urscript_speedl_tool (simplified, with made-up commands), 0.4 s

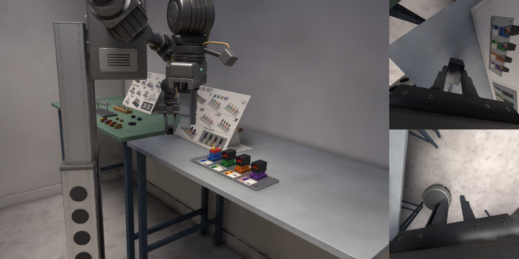R -10 161 669, 0 100 0, -28 0 -96, 28. L -113 427 1620, 1 100 0, 100 -1 -2, 32. Base. Camera 503, 1 26 97, 100 -2 0

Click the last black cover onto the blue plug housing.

right: speedl(in_tool([0.000, 0.000, 0.000, 0.00, 0.00, 0.00]), a=5)
right: rq_move(189)
left: speedl(in_tool([-0.216, 0.195, -0.035, 0.00, 0.01, 0.82]), a=5)
left: rq_move(255)
set_base([0.000, 0.000, 0.000])
